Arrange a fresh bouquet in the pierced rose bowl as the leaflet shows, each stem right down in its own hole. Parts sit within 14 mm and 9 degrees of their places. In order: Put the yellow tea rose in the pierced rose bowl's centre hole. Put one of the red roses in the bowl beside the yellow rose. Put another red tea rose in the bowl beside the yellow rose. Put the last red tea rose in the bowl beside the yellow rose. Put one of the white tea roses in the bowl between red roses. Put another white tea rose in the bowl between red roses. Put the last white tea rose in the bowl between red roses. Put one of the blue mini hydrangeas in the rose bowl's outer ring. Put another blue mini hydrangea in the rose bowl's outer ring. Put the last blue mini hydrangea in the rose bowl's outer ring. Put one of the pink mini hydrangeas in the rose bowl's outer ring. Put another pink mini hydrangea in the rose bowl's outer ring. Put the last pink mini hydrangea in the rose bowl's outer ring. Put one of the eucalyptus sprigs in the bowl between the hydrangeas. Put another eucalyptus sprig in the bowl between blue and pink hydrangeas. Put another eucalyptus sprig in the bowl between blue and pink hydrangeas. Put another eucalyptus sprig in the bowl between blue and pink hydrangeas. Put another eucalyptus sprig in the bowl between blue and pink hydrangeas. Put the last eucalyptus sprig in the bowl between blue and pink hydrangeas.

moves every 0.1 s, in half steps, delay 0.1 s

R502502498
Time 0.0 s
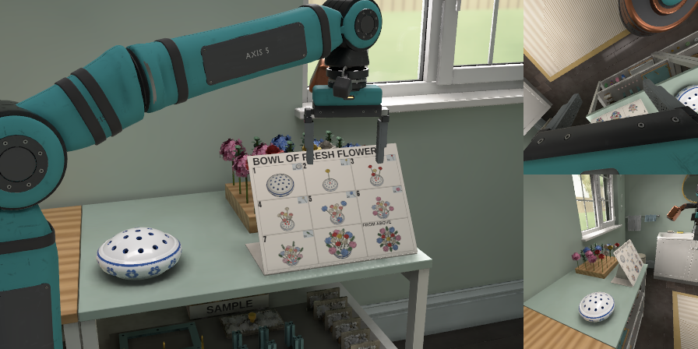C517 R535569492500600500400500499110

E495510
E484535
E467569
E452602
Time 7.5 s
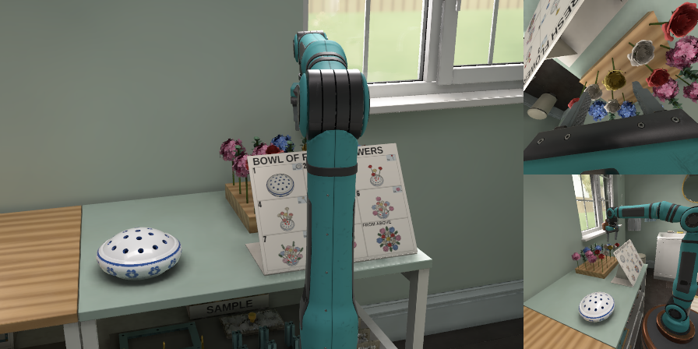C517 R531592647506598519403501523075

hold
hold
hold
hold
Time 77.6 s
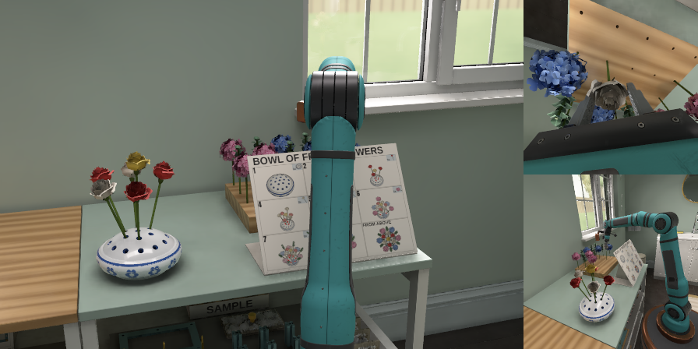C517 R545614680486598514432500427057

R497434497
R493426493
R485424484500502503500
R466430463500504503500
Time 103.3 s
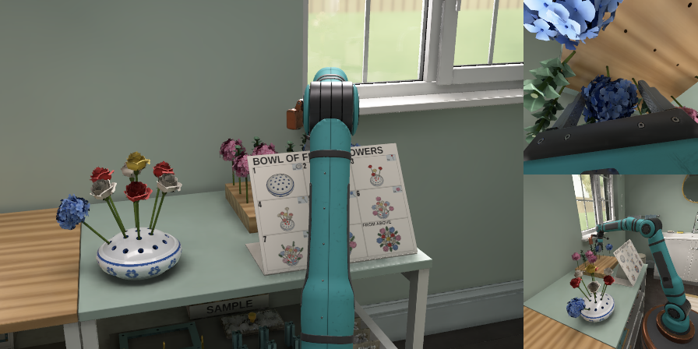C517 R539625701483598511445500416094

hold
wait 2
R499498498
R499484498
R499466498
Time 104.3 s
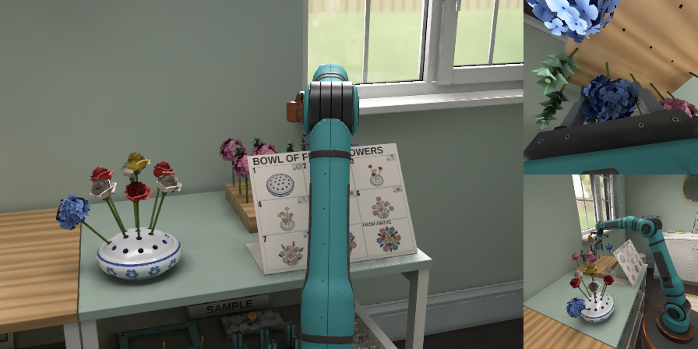C517 R539616701483598511445500416076

R475434459502500503500
R460448435503502505500
R443464410504502507500
R432474397507502507500
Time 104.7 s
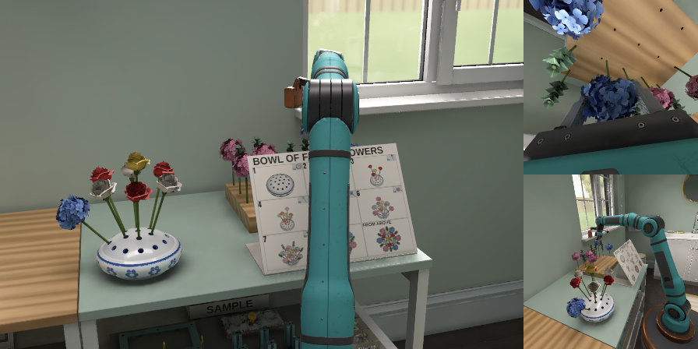C517 R535605694481598512445500417076

R424484390508502509500
R421490387507504510500
R419496388507504510500
R420498390507504510500
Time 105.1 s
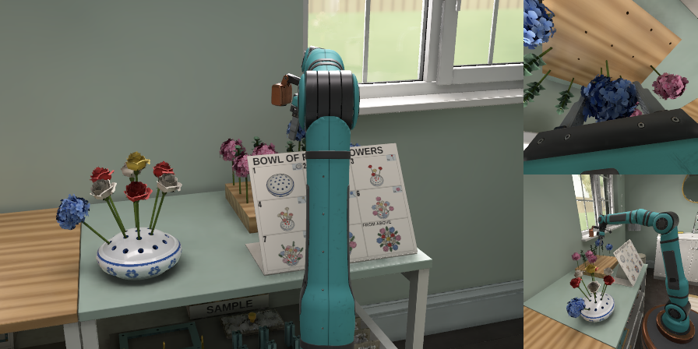C517 R522603676477596517443501418076

R418498389508502511500
R419498388508502511500
R418498389508502511500
R418498392508504511500
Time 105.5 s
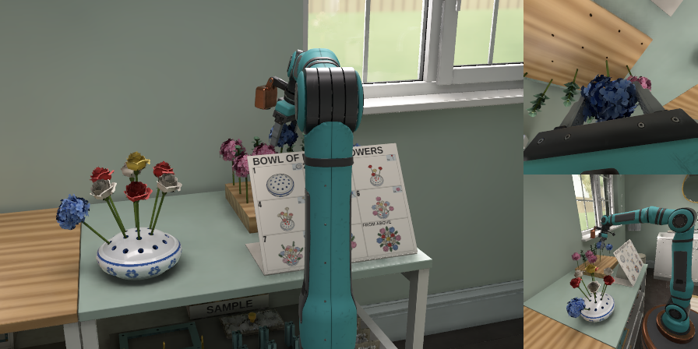C517 R510602659472594521442501419076

R416498393508504511500
R414498392507502512500
R413498393507502512500
R414496392508502514500
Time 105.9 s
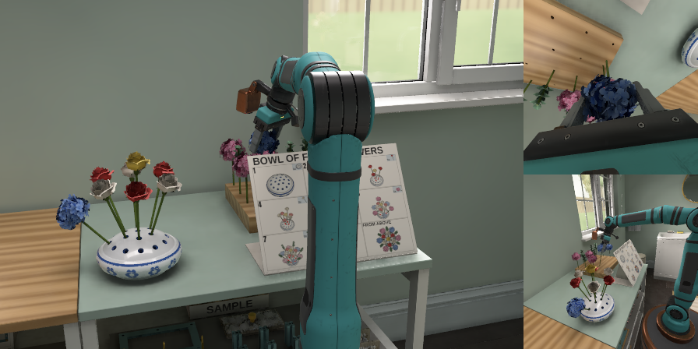C517 R495602641467591526440501420076

R415496391510504513500
R418496389510504513500
R425496386510502513500
R431494384508502514500
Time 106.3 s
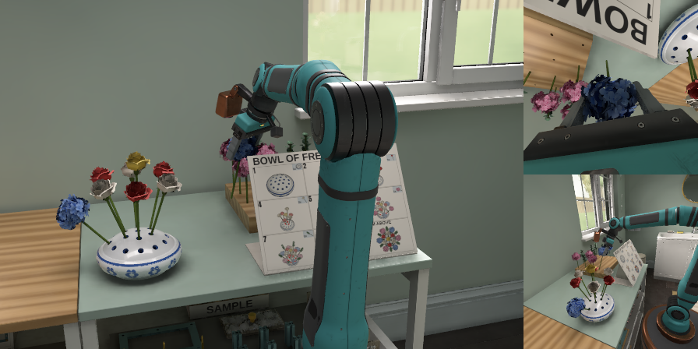C517 R479601620461586533438501421076

R443494377508502514500
R452496372507504512500
R460498368509504511500
R466498367509504511500
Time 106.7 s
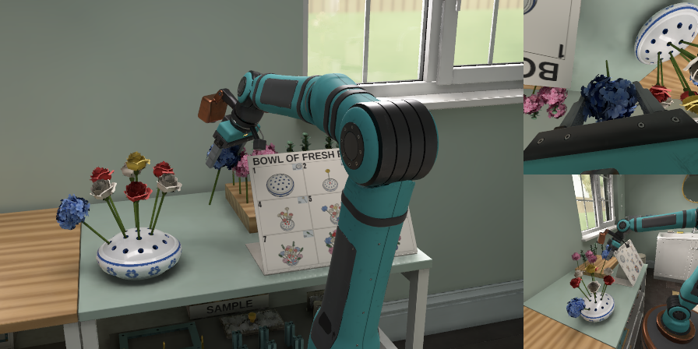C517 R469601600455581538436501423076

R470500367509502514500
R471502367508502512500
R468504370508502512500
R463506374508502512500
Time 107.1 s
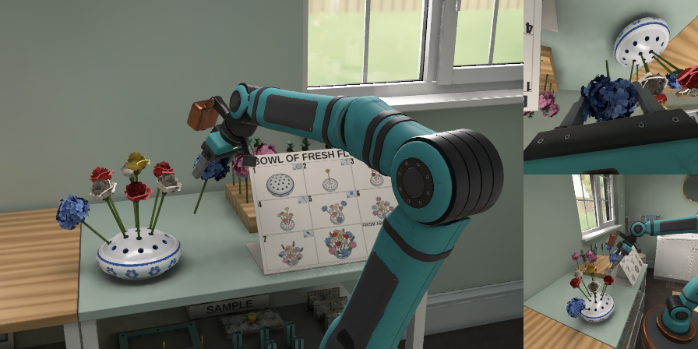C517 R464601578451576543435501424076

R458512385506502510500
R456518398505502509500
R453524411504502507500
R450532429504500507500
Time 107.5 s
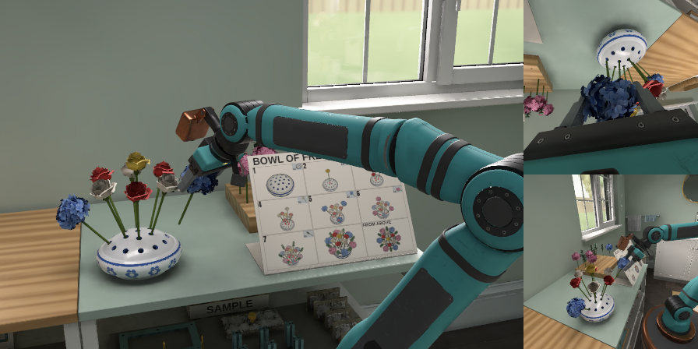C517 R459602561448571547433500425076

R450540445503500506500
R457542471
R469538487
R482524495
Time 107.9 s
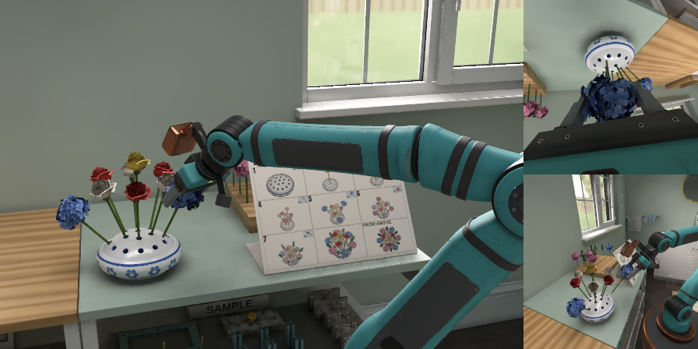C517 R451608552445568549433499426076

hold
hold
hold
R490514501499500501500
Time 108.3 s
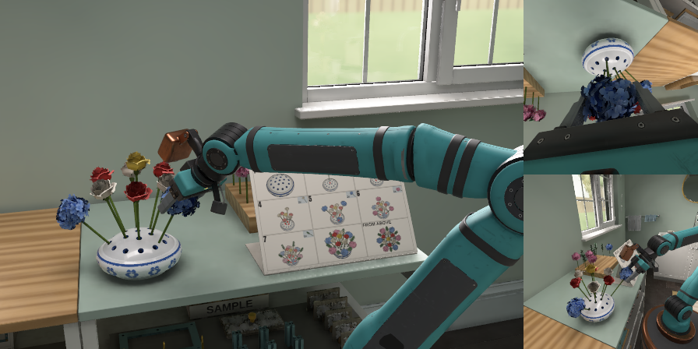C517 R450610552445568549433499426076

R483526508500498503500
R478536512
R475538511
R475542514
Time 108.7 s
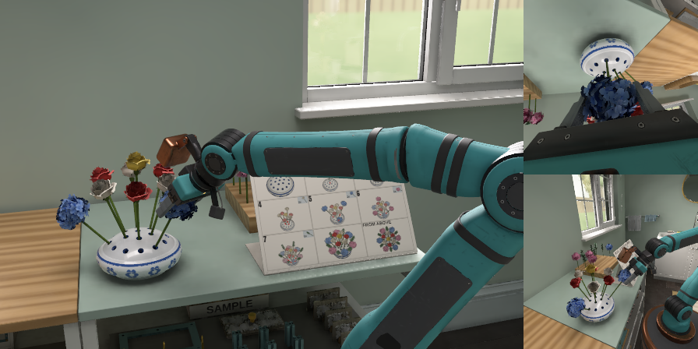C517 R448614554444567548434498425076

R472546517
R475546514
R477538510
R483526505
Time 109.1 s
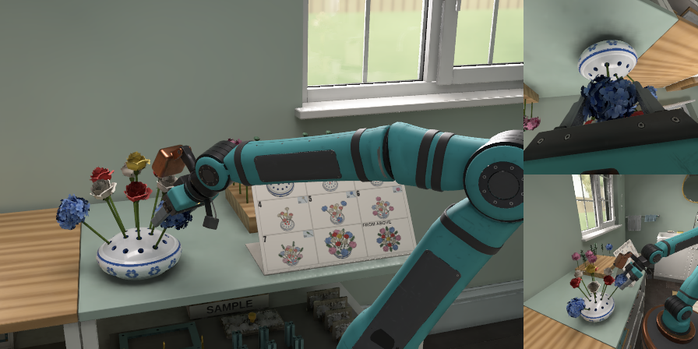C517 R444622558444567548434498425076

R487518501
hold
hold
hold
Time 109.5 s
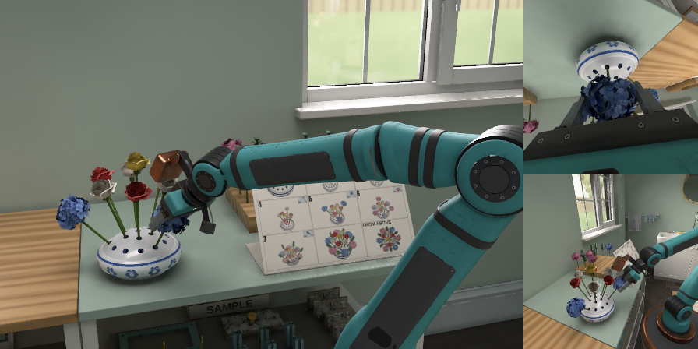C517 R443624559444567548434498425076

R498504494499500499512
hold
hold
hold
R496500493
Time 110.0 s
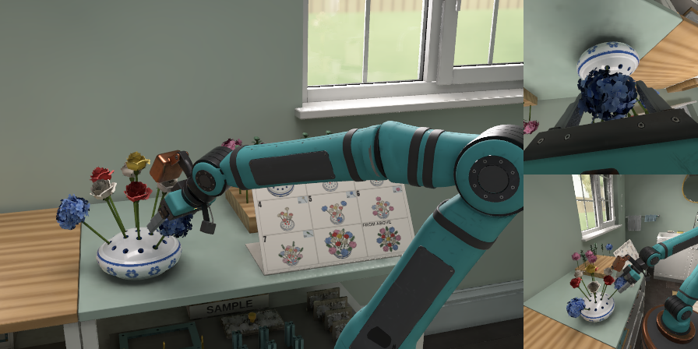C517 R443624559444568547434497425088

R504488486
R511472479
R523450469
R532436464
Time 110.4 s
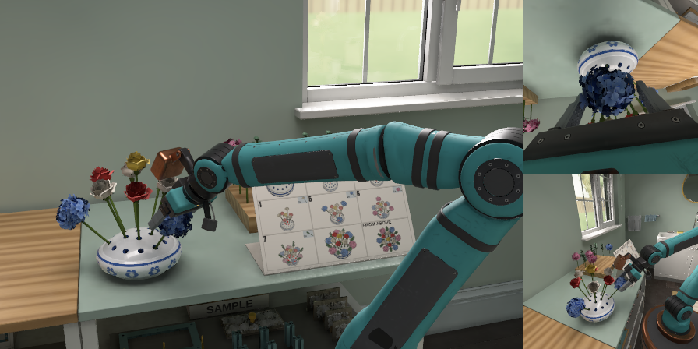C517 R445620557444568548434498425088

R544430471500502500500
R553432490497504497500
R566440519496506496500
R573446545493508493500
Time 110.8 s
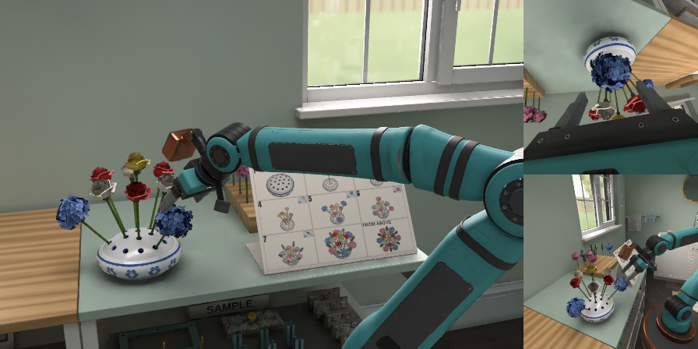C517 R454608556445569548432497426088

R577454560493510493500
R577460570492512491500
R578464575492512491500
R581466581493512490500
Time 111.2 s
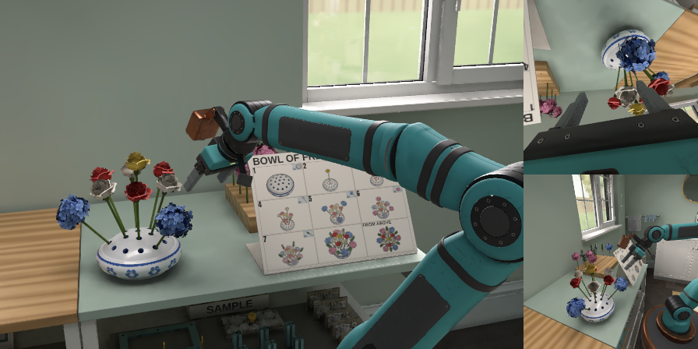C517 R468600567451573547428496430088

R582468585493512490500
R586466589493514490500
R589468595491514489500
R591468596491514489500
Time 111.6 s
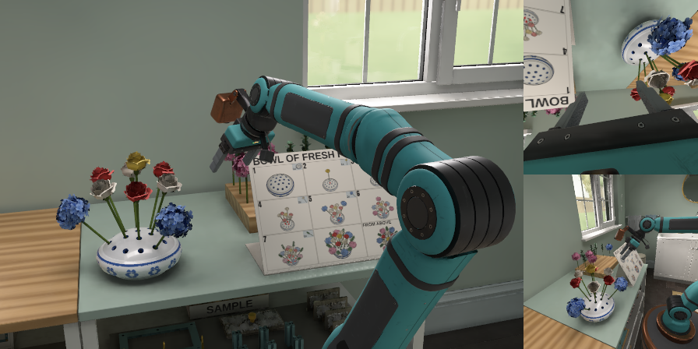C517 R482594582457578546424496435088

R595472598489514488500
R594476600489514488500
R595480602489514489500
R593488603490514490500
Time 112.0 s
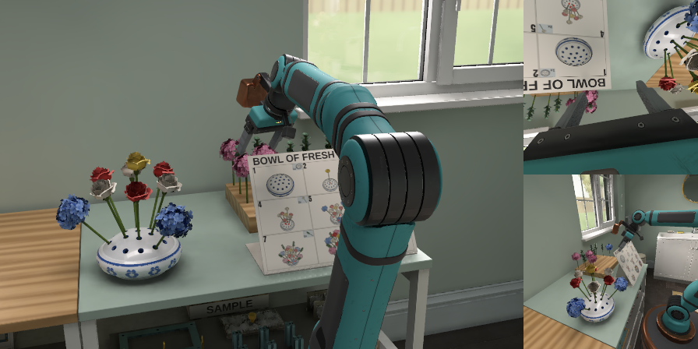C517 R498589599465583544419497441088

R595496604489514492500
R593506604489512492500
R593510605487512491500
R592514604488512490500
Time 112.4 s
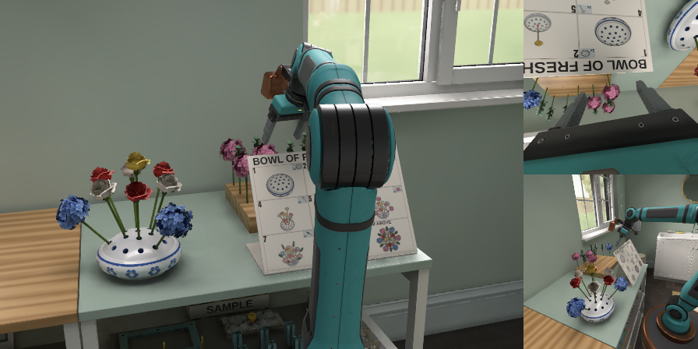C517 R513588617472587540415496447088

R593516605487514490500
R592516604489514491500
R593518604489514491500
R593518605489512492500
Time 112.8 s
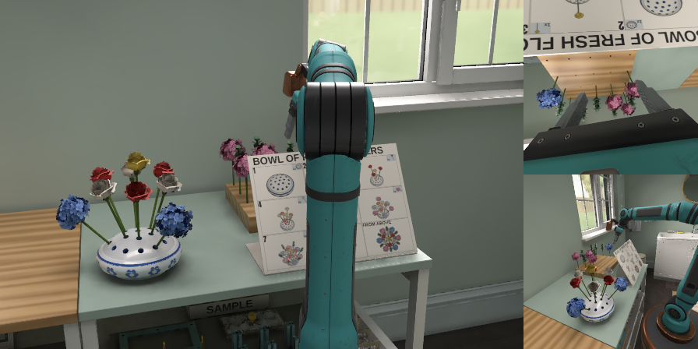C517 R529590635479591535411497454088

R593518604487512491500
R592518603487512491500
R591518603488512492500
R591520600488512492500
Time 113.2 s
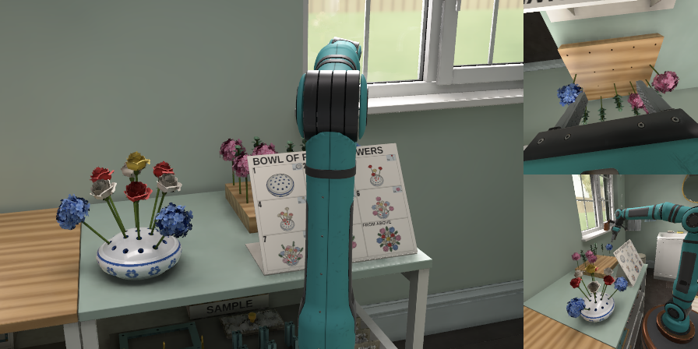C517 R545593653485595529408497460088

R589522602488512493500
R588526601488512493500
R584530599490512492500
R574540589490510492500
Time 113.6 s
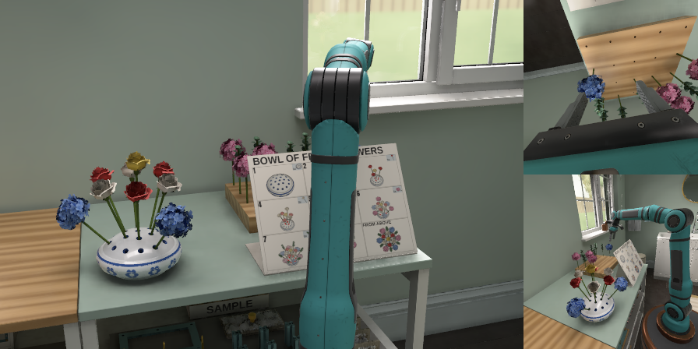C517 R560597670490597522406498467088

R558546575492508493500
R538544550
R520536529
R507520511501502498500
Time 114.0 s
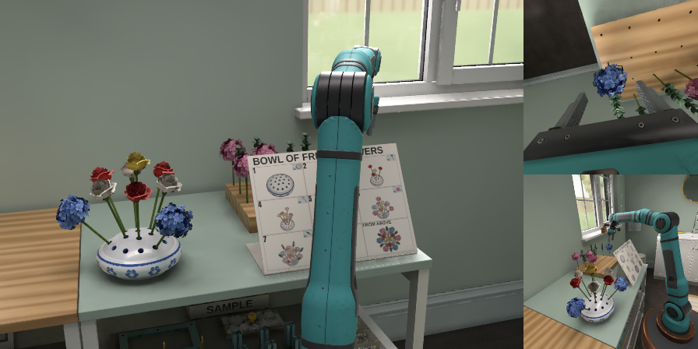C517 R568605681494598519404500470088

hold
hold
R499502498500500500500
hold
R498504499500500500506
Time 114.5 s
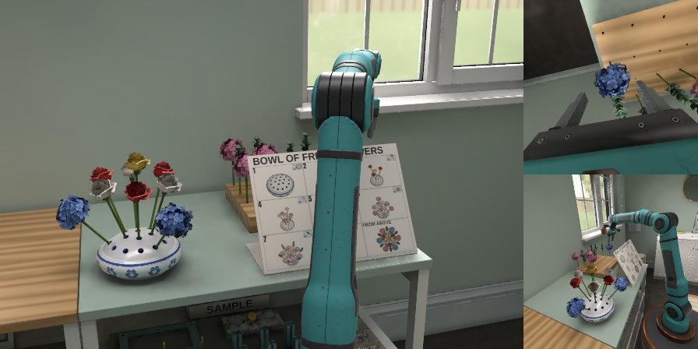C517 R568606682494598519404500471088

R496514501
R494530505
R493554508
R492572512
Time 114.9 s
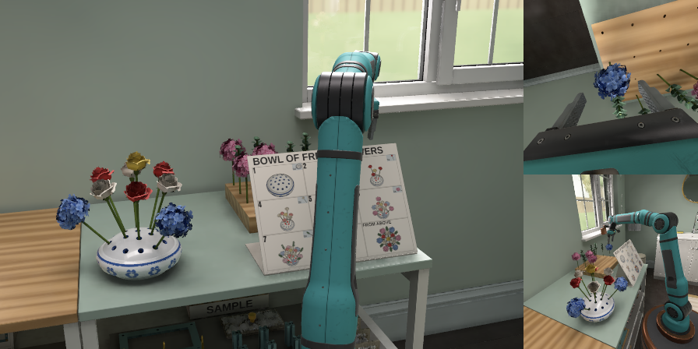C517 R568609682494598519404500471094

R493580515
R494576513
R495556509
R496538505
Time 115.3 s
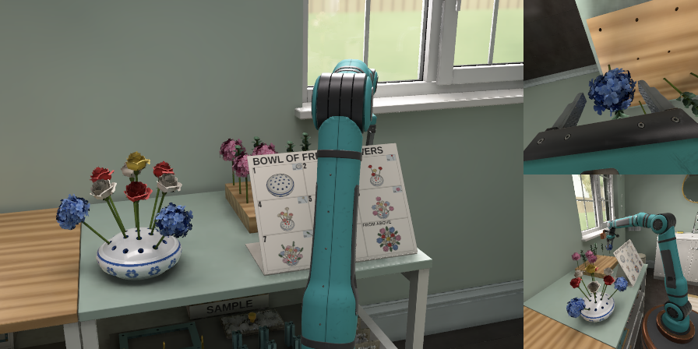C517 R567620685494598519404500471094

R498518501
hold
R499502498
hold
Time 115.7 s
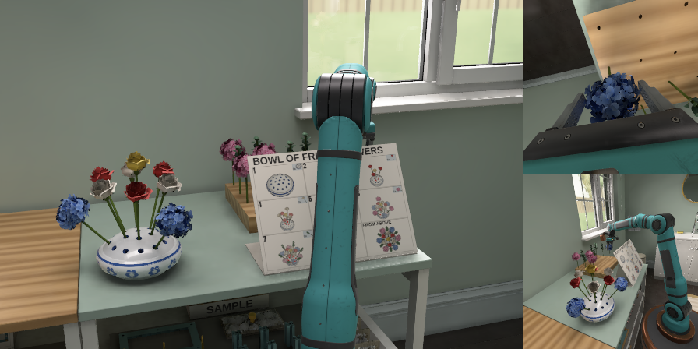C517 R567625686494598519404500471094

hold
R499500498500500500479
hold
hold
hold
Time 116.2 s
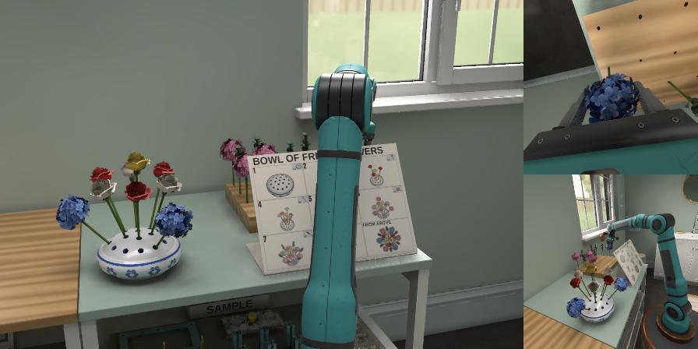C517 R567625686494598519404500471077

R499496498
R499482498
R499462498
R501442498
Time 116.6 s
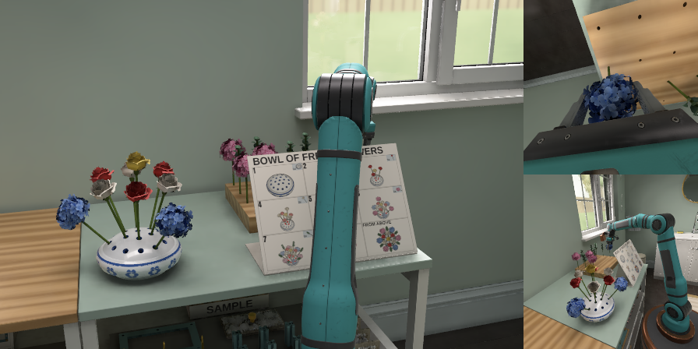C517 R567624686494598519404500471077

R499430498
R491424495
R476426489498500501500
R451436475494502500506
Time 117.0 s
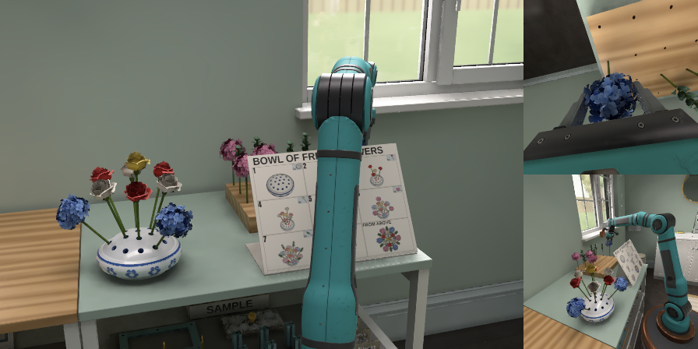C517 R566611685494598519404500471077

R424448462489504501500
R398466451485506500500
R383478445483508501500
R375488442481508501500
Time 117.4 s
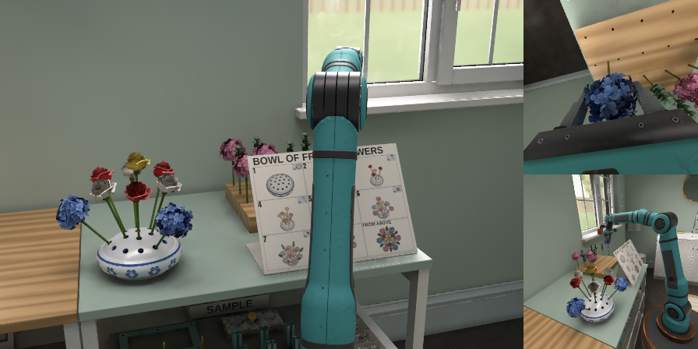C517 R551603678495599512403498474077

R371492439481508503500
R369494438481508503500
R371496438481508504500
R370498440481508502500
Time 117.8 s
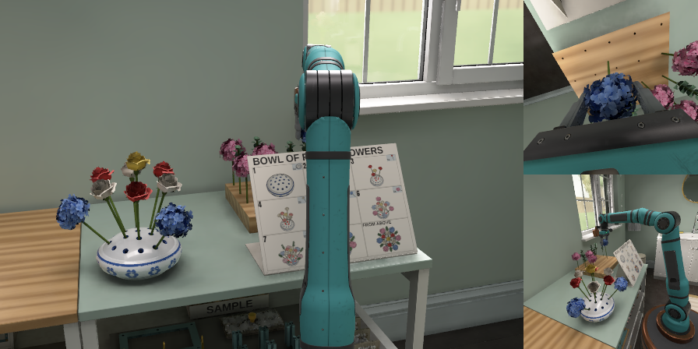C517 R529602668494600501402494480077

R370500440481508502500
R369500440481508502500
R371498440481508503500
R370498440481508503500
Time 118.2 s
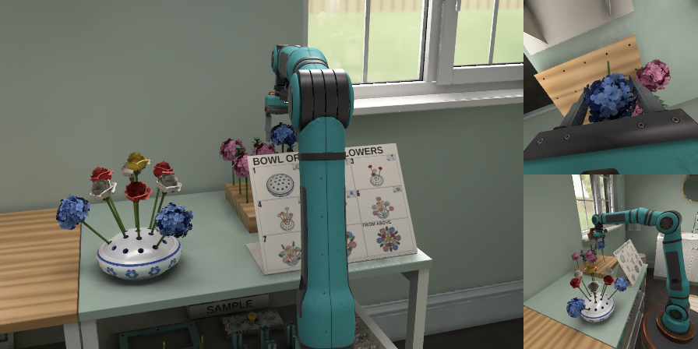C517 R507602659494599490401492485077

R369500442481508503500
R369502442481508503500
R370502444481508504500
R369502445481508504500
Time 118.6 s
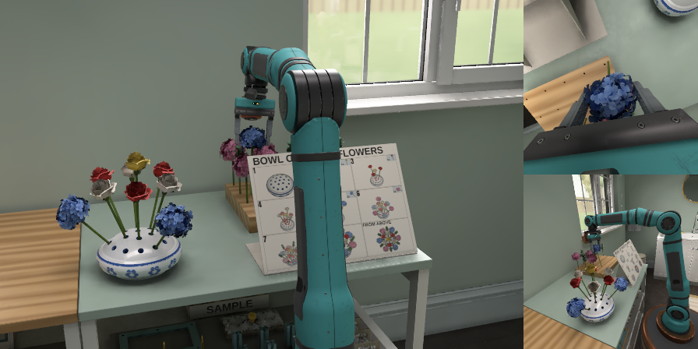C517 R487602650492598481401490490077

R369502445482508504500
R368504445482508503500
R369504445482510503500
R369506445482510503500
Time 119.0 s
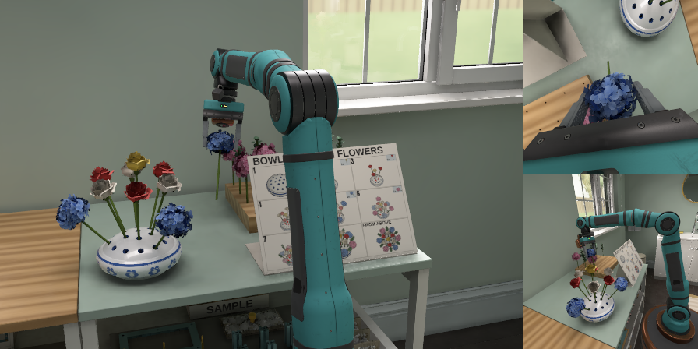C517 R462602640490595471401489496077

R370508445482508503500
R371514442482508504500
R380520440484508504500
R399530441486508504500
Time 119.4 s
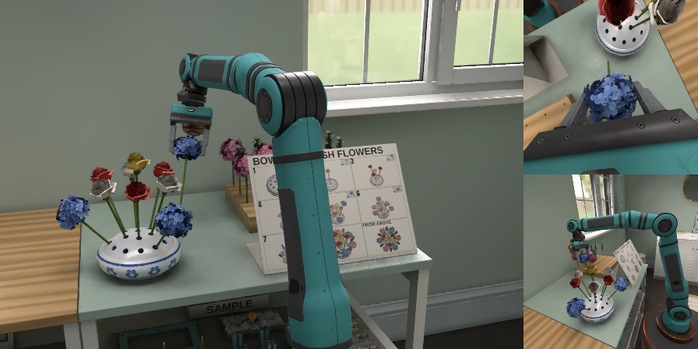C517 R443604632488592463401488502077

R425536446
R452536458494502502500
R477532469
R491520482
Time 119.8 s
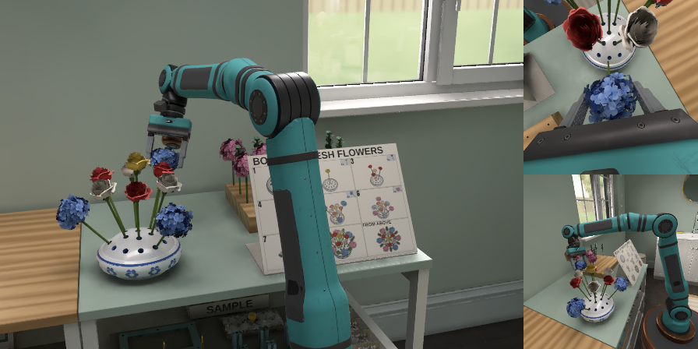C517 R430610623486590458401487505077

hold
hold
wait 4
R504500498
hold
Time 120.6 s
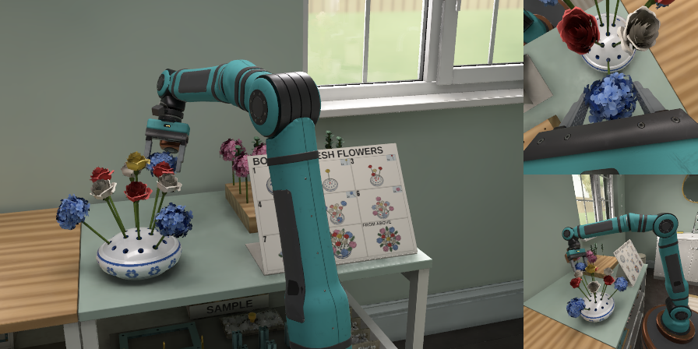C517 R429611622486590458401487505077

hold
hold
hold
R502508492500502502500
R499516486
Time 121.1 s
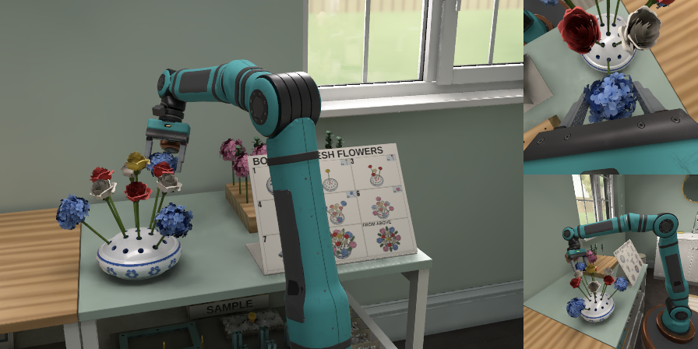C517 R430611622485590458401486505077

R499526478
R497532476
R494540470
R494544466
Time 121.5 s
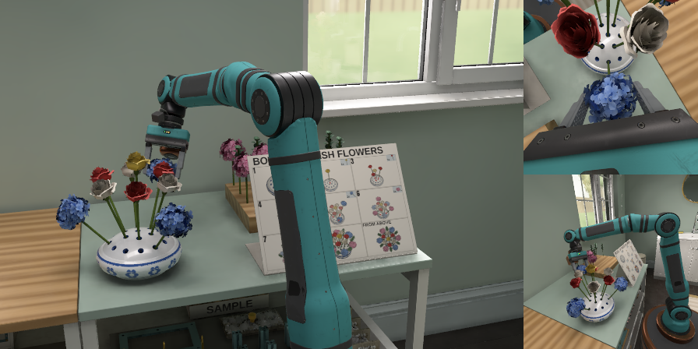C517 R429616618485589458401486506077

R494542468
R496534472
R497522480
R499516486
